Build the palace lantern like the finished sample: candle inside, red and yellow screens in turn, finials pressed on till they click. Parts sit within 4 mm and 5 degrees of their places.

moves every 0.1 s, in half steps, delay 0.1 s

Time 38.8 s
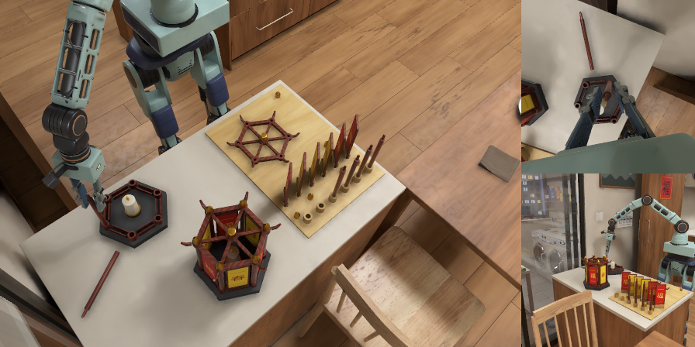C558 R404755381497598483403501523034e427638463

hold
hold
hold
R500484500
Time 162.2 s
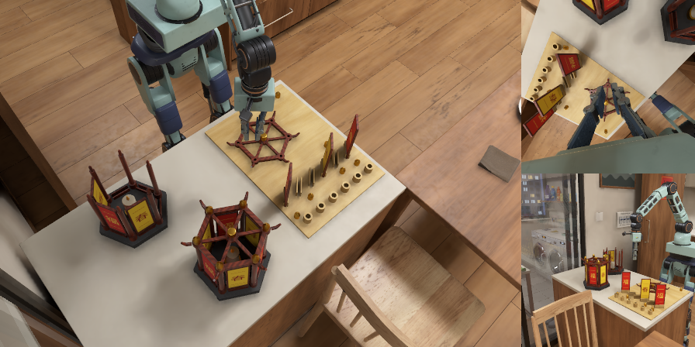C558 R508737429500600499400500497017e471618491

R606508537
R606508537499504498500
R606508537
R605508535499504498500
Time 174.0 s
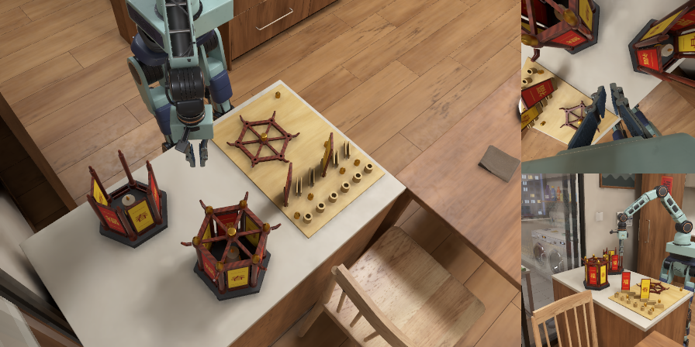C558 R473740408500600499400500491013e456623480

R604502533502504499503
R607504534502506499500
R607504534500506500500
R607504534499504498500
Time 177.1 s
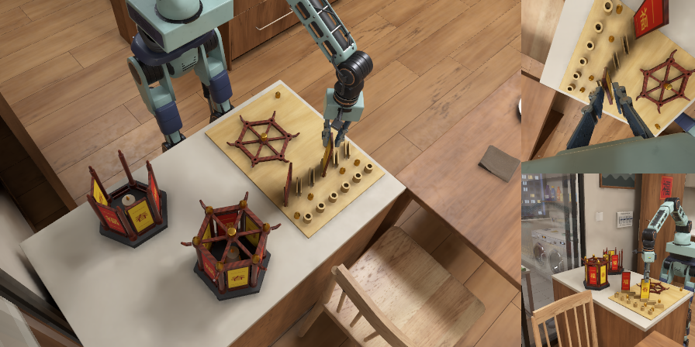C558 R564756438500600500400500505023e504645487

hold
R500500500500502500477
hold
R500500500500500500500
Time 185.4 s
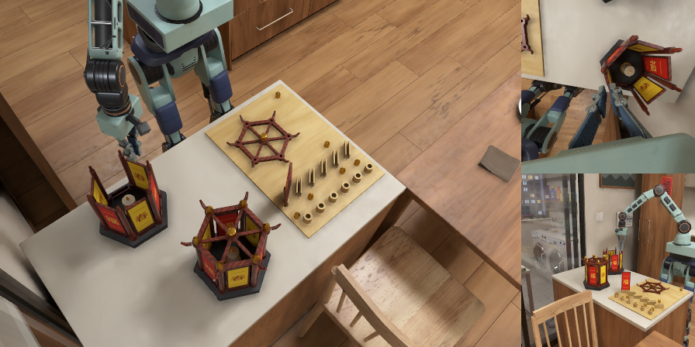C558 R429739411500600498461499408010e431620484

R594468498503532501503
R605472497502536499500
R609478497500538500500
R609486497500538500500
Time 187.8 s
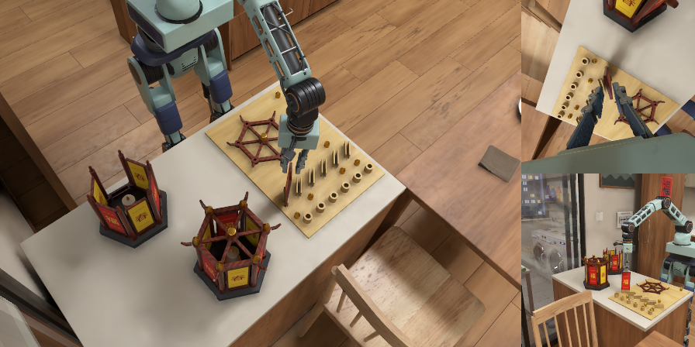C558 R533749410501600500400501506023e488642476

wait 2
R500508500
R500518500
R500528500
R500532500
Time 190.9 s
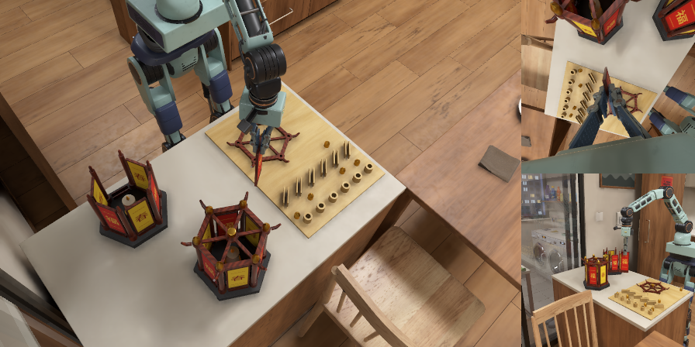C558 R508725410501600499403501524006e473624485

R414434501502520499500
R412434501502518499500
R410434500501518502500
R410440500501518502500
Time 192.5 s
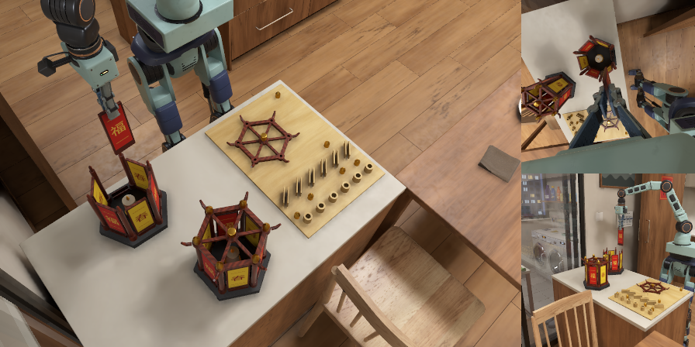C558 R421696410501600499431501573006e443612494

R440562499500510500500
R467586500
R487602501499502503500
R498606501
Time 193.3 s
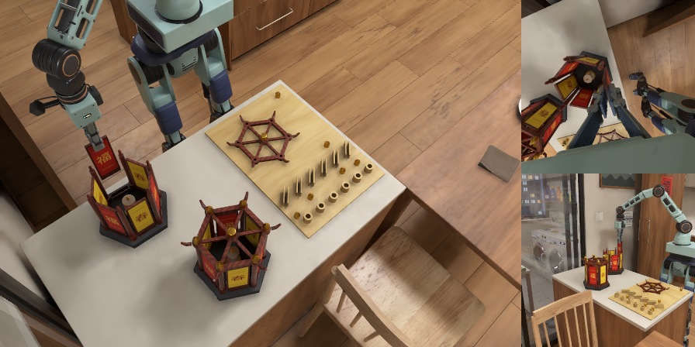C558 R407732410500600500437500578006e438621481

R500552500
R501534502
R500518500
R500508500
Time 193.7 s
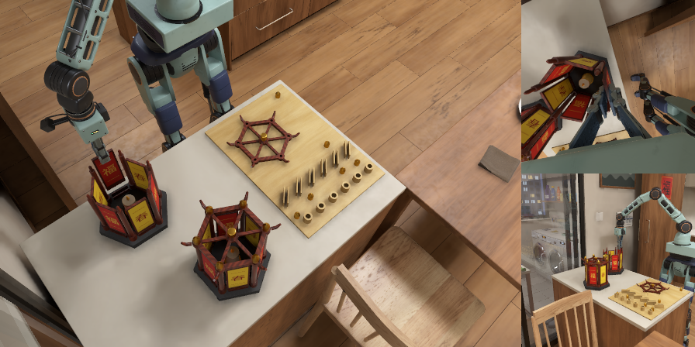C558 R407745410500600499437501578006e437626476

hold
hold
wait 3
R506500493
R510504489
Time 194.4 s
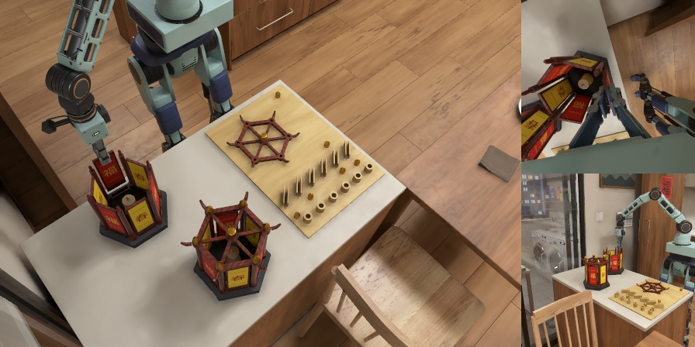C558 R407746410500600499437501578006e437626476

R511508490
R506510495
R502512499
R500514500
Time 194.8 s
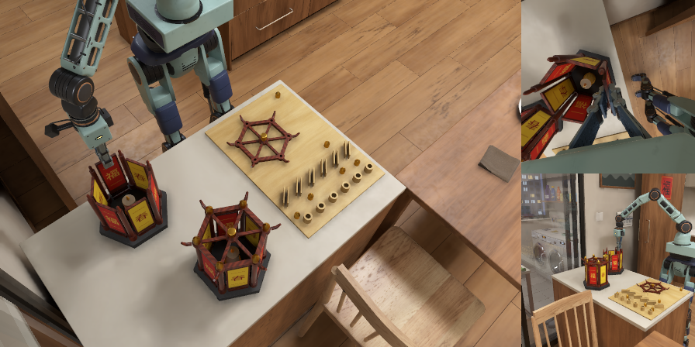C558 R409747408500600499437501578006e438627475

R500520500
R500524500
R500524500
R500520500
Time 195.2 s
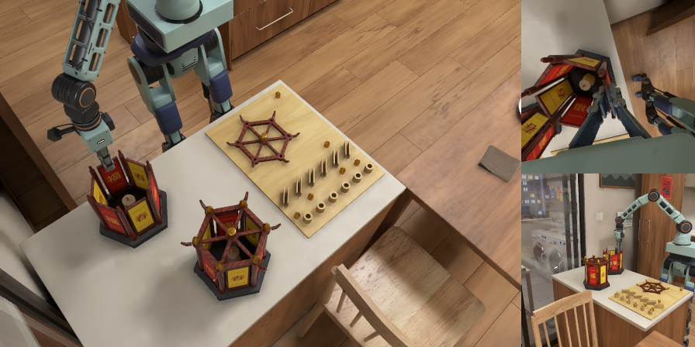C558 R409751408500600499437501578006e438629473

R500512500
hold
hold
R503504501500500500510
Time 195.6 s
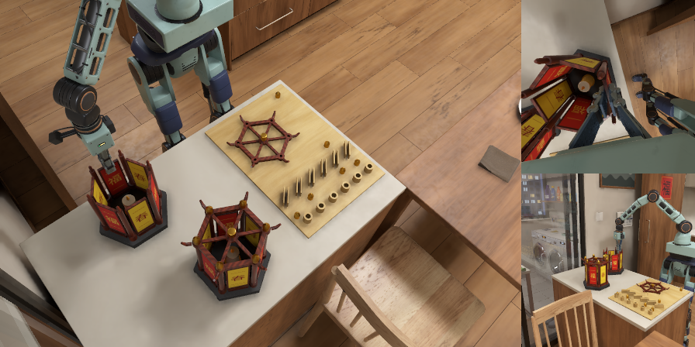C558 R409754408500600499437501578006e437630472

R501504502500500500504
hold
R500500500
hold
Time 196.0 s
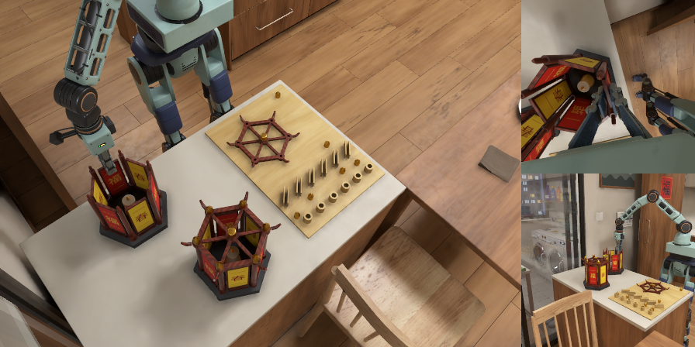C558 R409754408500600499437501578010e437631472

hold
hold
hold
hold
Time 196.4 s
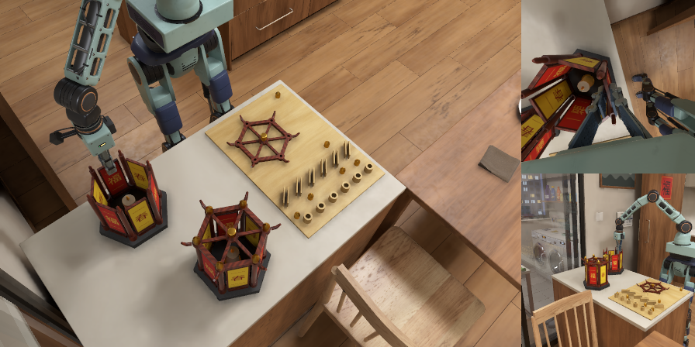C558 R409754408500600499437501578010e437631472

R500492500
R500486500
R500482500
R500484500
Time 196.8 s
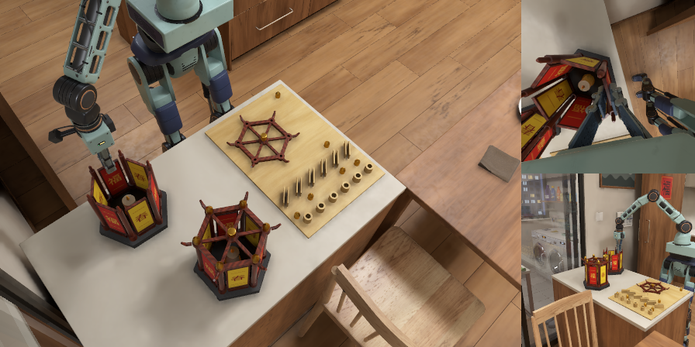C558 R409752408500600499437501578010e437630472

R499484498
R500482500
R500482500
R500480500
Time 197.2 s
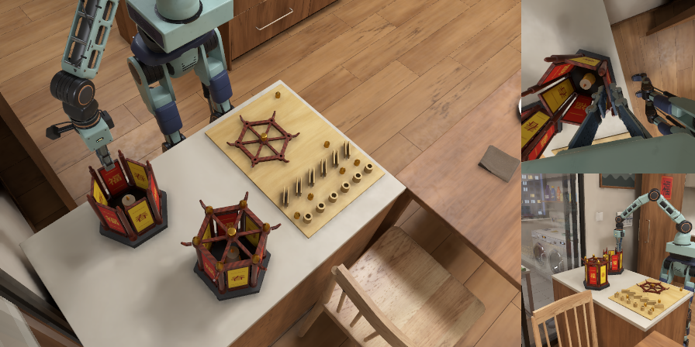C558 R409748408500600499437501578010e438628474

R500470500
R503458501
R518452509500498500500
R537452518500496500504
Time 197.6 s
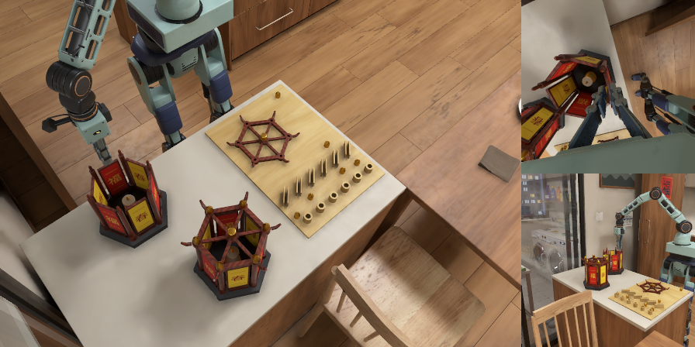C558 R410741409500600499437501578010e439625477

R563456530500496500500
R581460541500494500506e528458555
R590474546502492499500
R595490548502492499500
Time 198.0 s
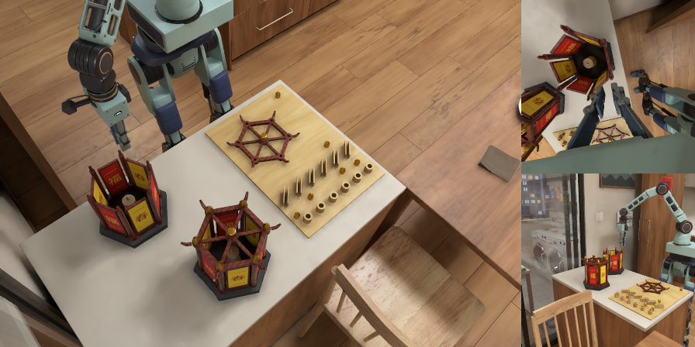C558 R424732416500600498434501575017e444617487

R595512546502492499503
R593528547502492499505
R590538546502492499500
R589542544500494500503
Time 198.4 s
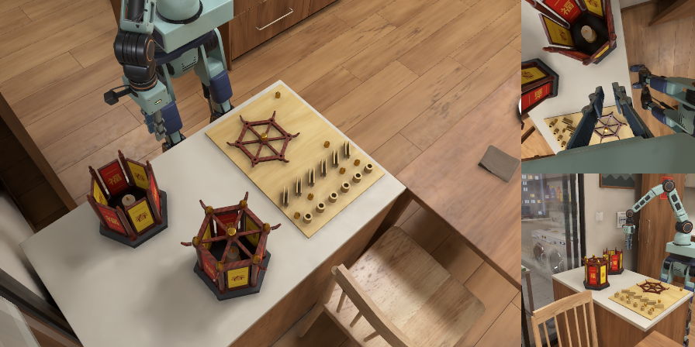C558 R444735427500600499430501571022e451612495

R588542542500494500500
R589542544502492499503
R587544545502492499500
R587544545499492498500
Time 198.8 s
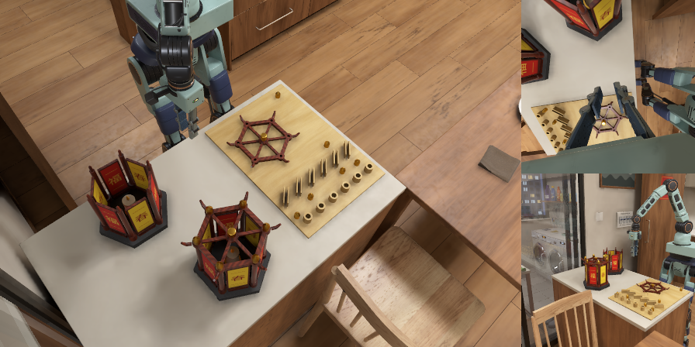C558 R464745436500600500426500567028e458612497

R590544546499492498500
R589542544500492500505
R589542544502492499500
R587544545501494497503
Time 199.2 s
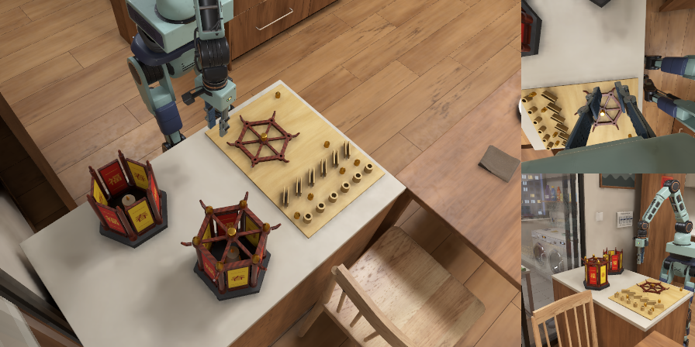C558 R483754446500600499422500562033e467614497

R587544545499494498500
R587544545500492500500
R589542544500492500500
R586542541499492498504
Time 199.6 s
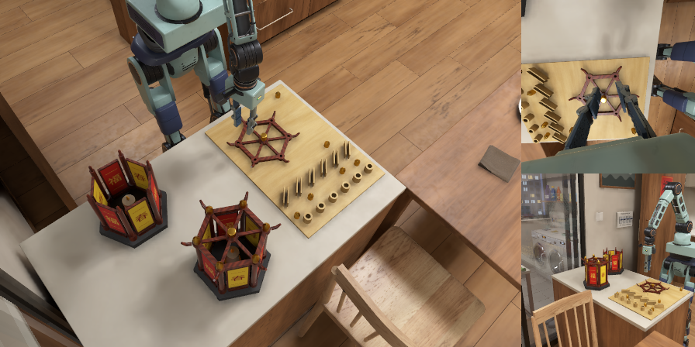C558 R502764456500600500419500558037e479618496

R569544534499494498500
R547546524
R524540513501498497500
R509528505
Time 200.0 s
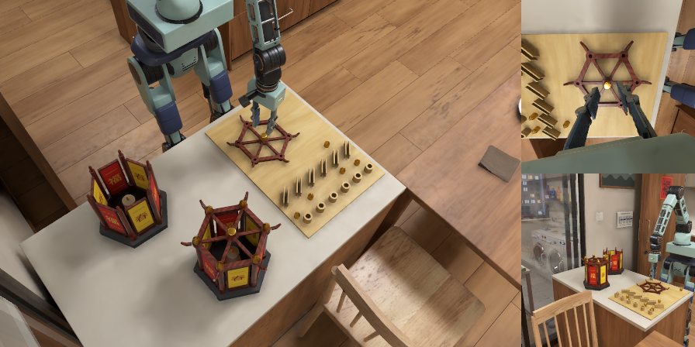C558 R515774463500600500417500555041e491625496

R502516499
R499508498
hold
hold
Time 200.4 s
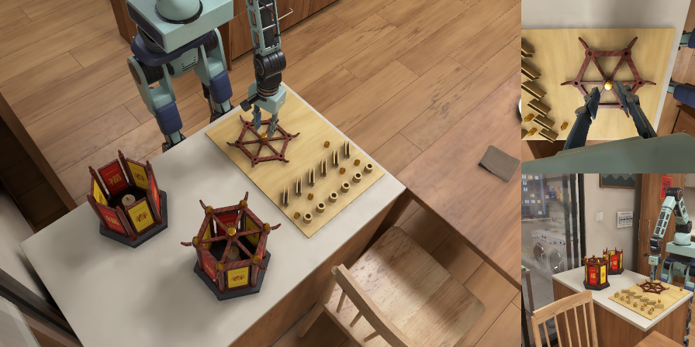C558 R516777463501600500417501555041e492628494

hold
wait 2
R501510502
R501522502
R500534500
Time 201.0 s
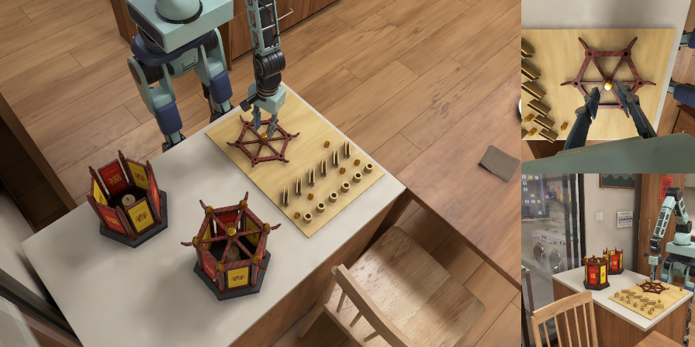C558 R516778463501600500417501555041e493629493

R500538500
R501532502
R500522500
R501510497
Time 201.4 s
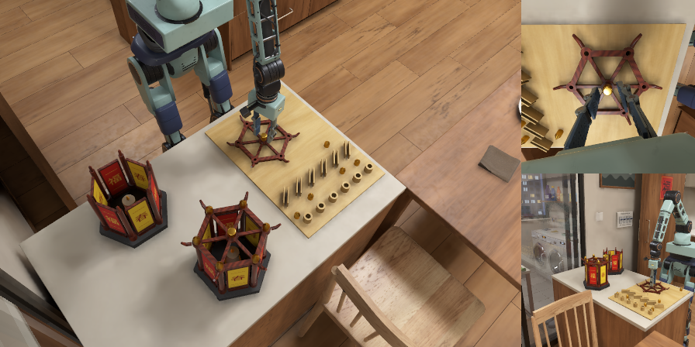C558 R516785464501600500417501555041e495634490

hold
R500500500
R500500500500500500472
R500500500
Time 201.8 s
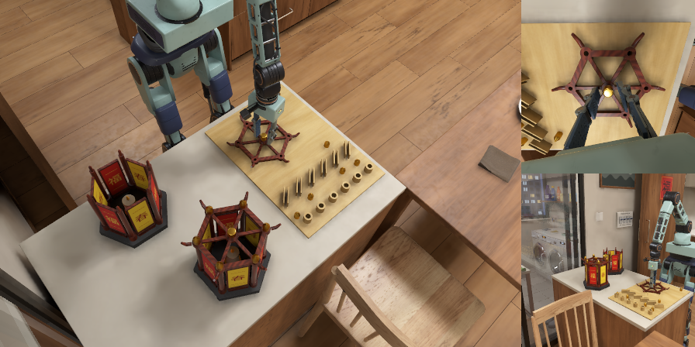C558 R516786463501600500417501555041e496635489

hold
hold
hold
hold
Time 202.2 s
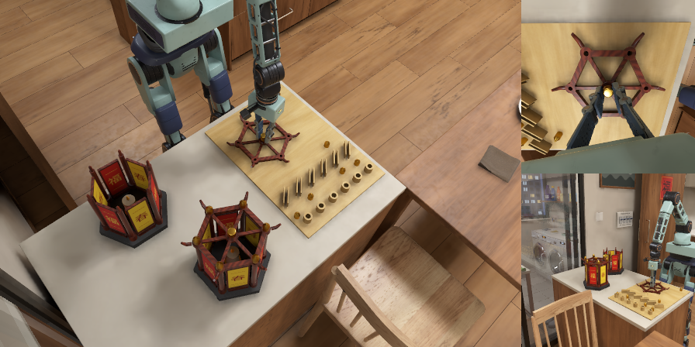C558 R516786463501600500417501555021e496635489

hold
hold
R500484500
R497466499
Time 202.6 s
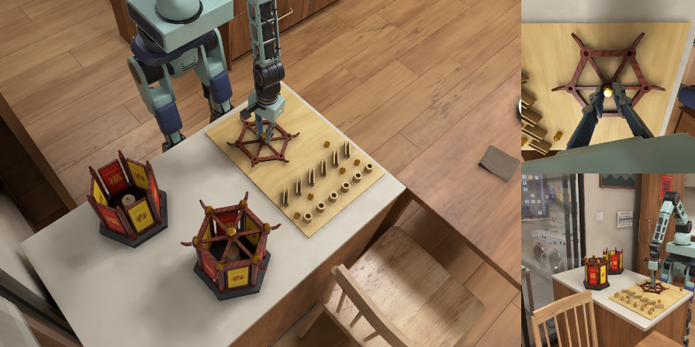C558 R516786463501600500417501555021e496635489

R489446492500498500500
R475434481500496500500
R457430465500492500500e443452509
R442428452501490502500e433456503
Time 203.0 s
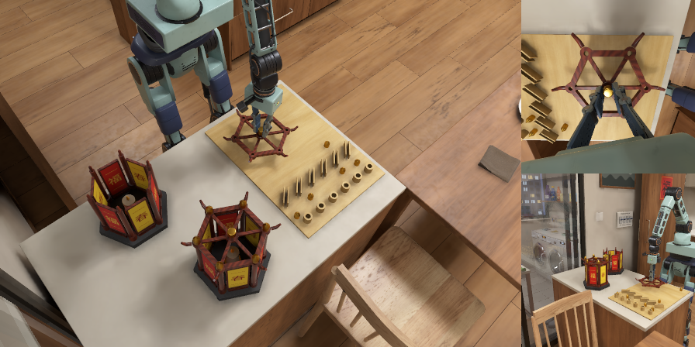C558 R512774460501600500415501553021e490627493

R436426448501490502500
R436426448500490500500
R433424447500488500500
R433426447501488502500
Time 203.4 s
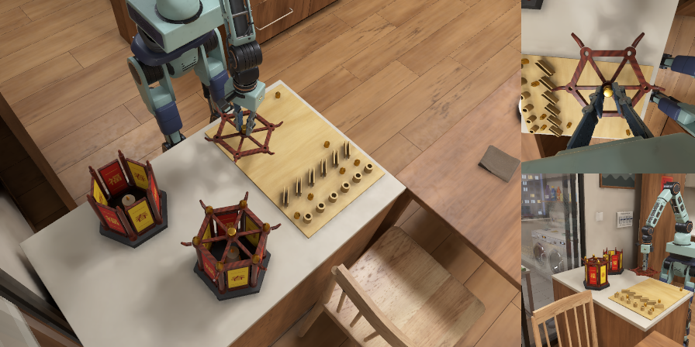C558 R498758449501600500411501546021e475618494

R435428447501490502500
R436428448500490500500
R434426445498488501500
R432430444498488501500
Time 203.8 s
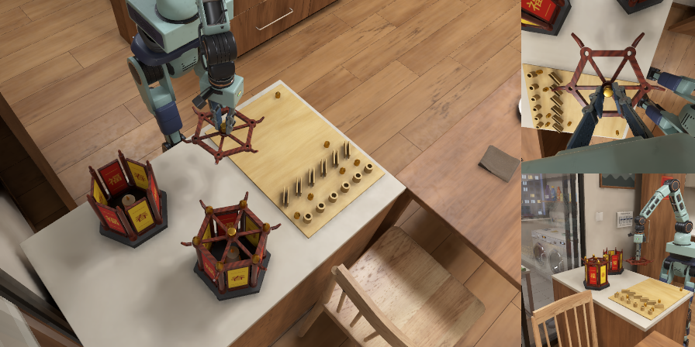C558 R484742437501600500408501538021e464612498

R429440443501490502500
R425448438501490502500
R418464434500488500500
R415476432500488500500
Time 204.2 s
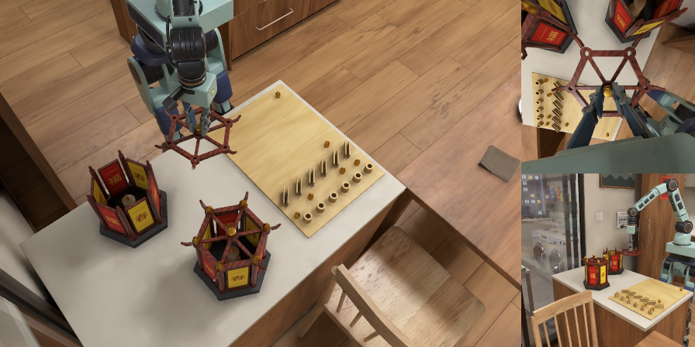C558 R468729424501600500405501530021e457611497

R414488430498488501500
R414498430498490501500
R412500431498490501500
R414500430498488501500
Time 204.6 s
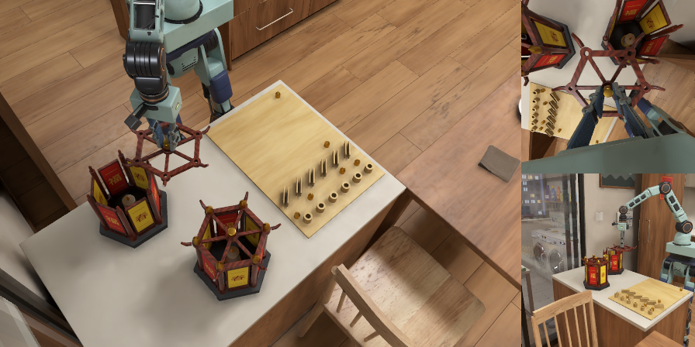C558 R449727409501600500402501522021e451616488

R414500430498488501500
R418502433498490501500
R432510444498492501500
R450518459498494501500
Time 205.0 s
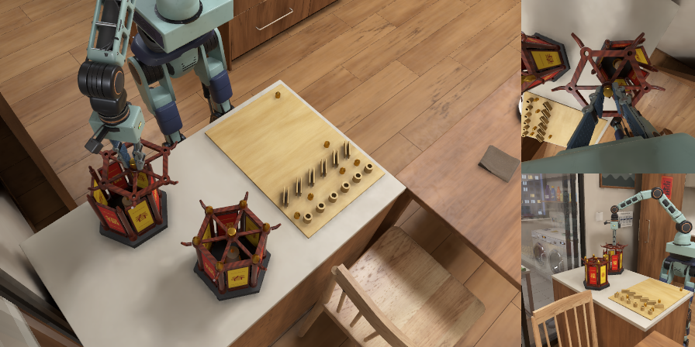C558 R431727394501600500401501514021e443625477

R472524478498496501500
R489526490
R499518498
R500508500
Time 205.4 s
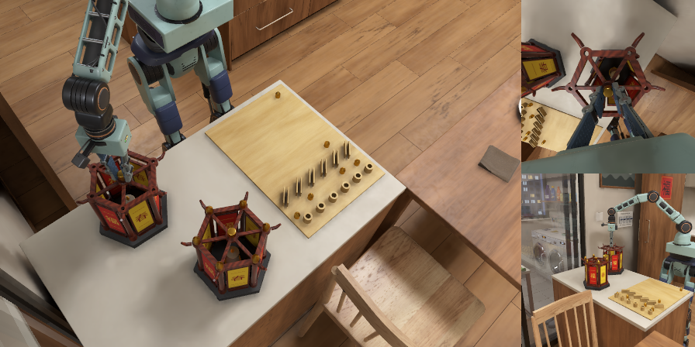C558 R426732390501600499401501511021e439631471

hold
R500500500
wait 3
R492500506
R484500514
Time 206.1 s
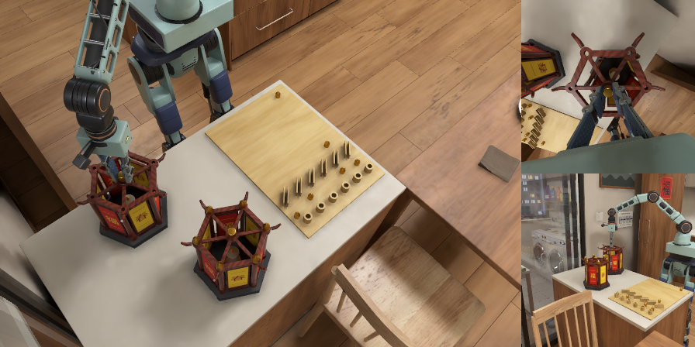C558 R426733390501600499401501511021e439632471

R479500516
R477502517
R484504512
R491508509
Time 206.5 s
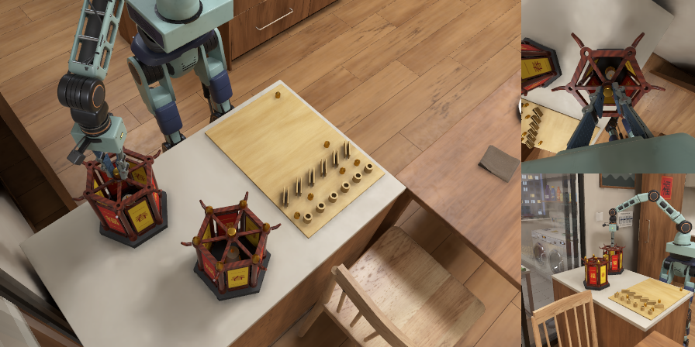C558 R422733393501600499401501511021e438630472

R497512504
R498516501
R500520500
R500524500
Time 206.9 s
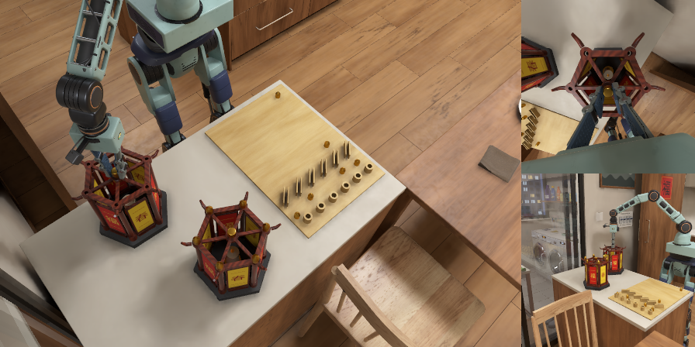C558 R420736394501600499401501511021e437630472

R500526500
R500522500
R500512500
hold
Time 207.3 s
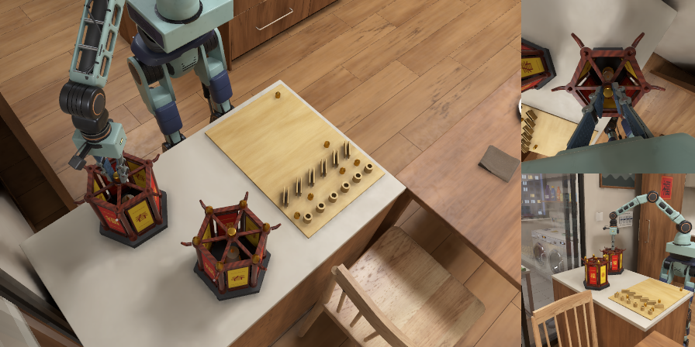C558 R420740394501600499401501511021e437632471

hold
R501506502
R501502502500500500519
hold
hold
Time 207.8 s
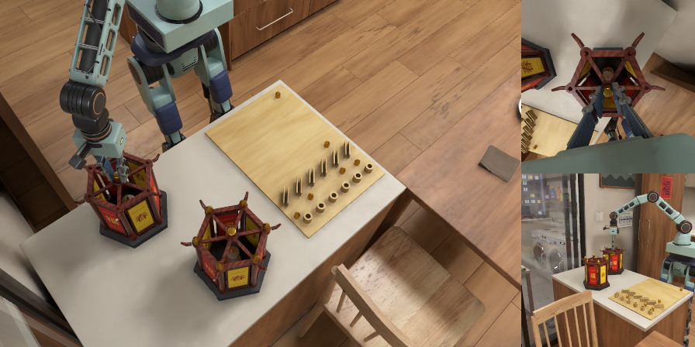C558 R420740394501600499401501511021e437632471

hold
hold
hold
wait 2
R500484500
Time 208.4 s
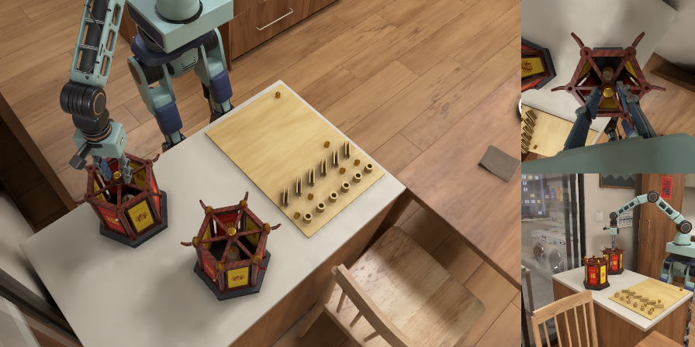C558 R420741394501600499401501511040e437632471

R502468499
R507458501
R520458504500498500500
R544472510500494500500
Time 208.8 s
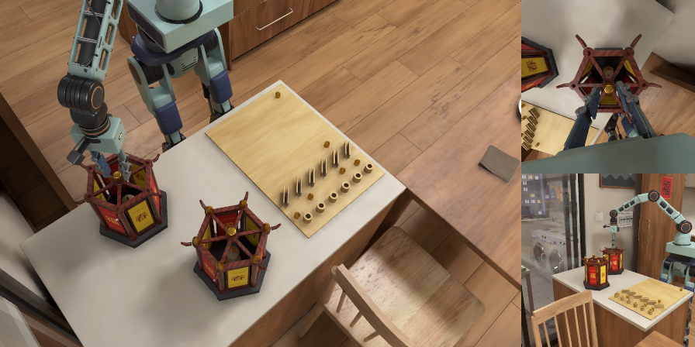C558 R421735394501600499401501511040e437629473

R572488517500492500500
R593500525500492500500
R603502527500490500500
R603506527500490500500
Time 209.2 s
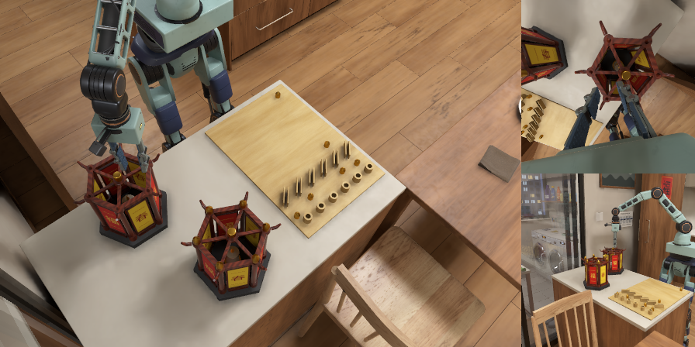C558 R435731397501600498400501506040e443624477

R603512527500490500500
R603518527499488498500e530490512
R603524527499488498500e529494511
R600528526497490499500
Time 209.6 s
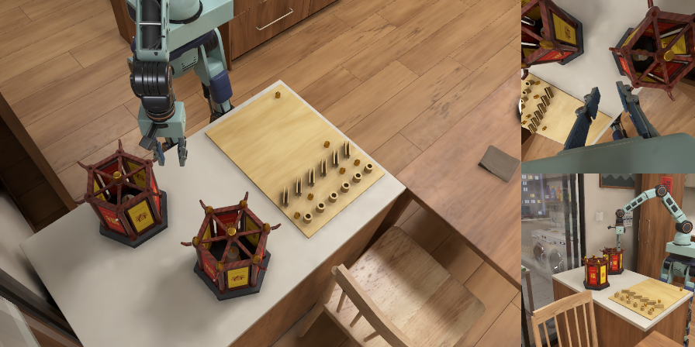C558 R458734404501600498400501498040e452621481

R600532526499490498497
R600534526500488500500
R600534526500488500500
R600534526497490499500
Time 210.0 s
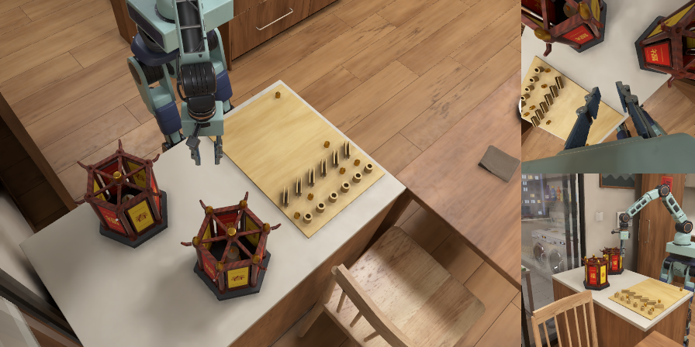C558 R479740409501600497401501490037e460622482

R599532527497490499500
R598534525499490498500
R600534524499490498500
R600534526497488499500
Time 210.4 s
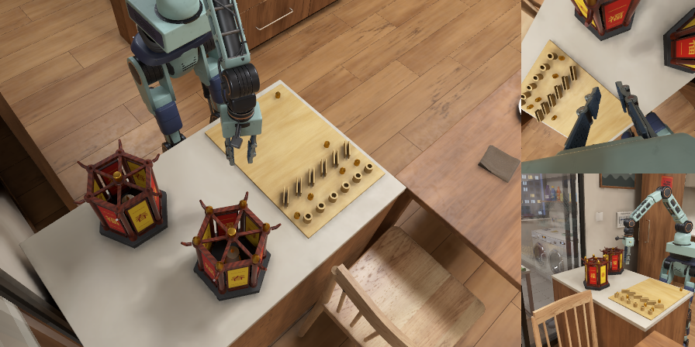C558 R501748415502600496402501482037e471626482

R600532526497488499500
R600532526500490500500
R600534524499490498500
R600534526497488499500
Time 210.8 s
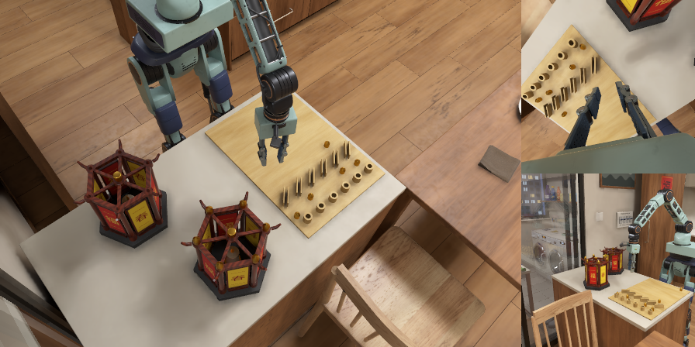C558 R523755421502600496403501474037e482632481

R599534527497488499500
R600534526499490498500
R600534526499490498500
R599532527497488499500
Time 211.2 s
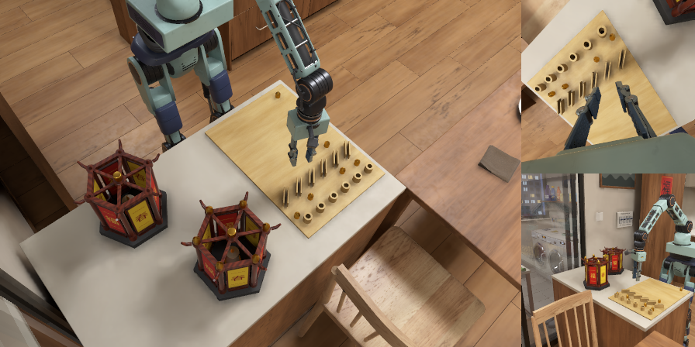C558 R545762427502600495406501466037e495641482

R599534527497488499497
R600534526497490499500
R595534524499490498500
R576536520499492498500
